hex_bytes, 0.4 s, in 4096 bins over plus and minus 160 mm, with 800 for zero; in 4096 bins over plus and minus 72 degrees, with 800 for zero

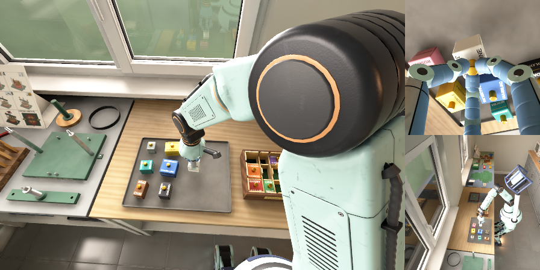R -34 607 313, 0 100 1, -83 0 -56, 8, tips 0 -12 145, 10 6 146, -10 6 146. Base. Head 3 54. Camera 709, 0 81 58, 100 0 0

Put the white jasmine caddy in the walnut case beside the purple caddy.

A5341863C7F78067F2D94800800800800800800800800800800800800800800
